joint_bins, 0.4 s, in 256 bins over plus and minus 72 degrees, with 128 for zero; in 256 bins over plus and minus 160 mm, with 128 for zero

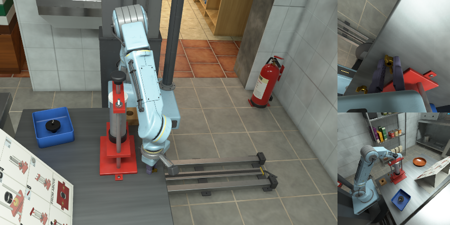R joints 12 32 19 103 -28 56 130, 561 22 13, -1 0 -100, 76 -65 -1, 17. Torso joints 360. Camera 1186 -103 804, -74 19 -65, 16 98 11

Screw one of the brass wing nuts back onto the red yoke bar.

130 121 131 122 127 143 118 0 128
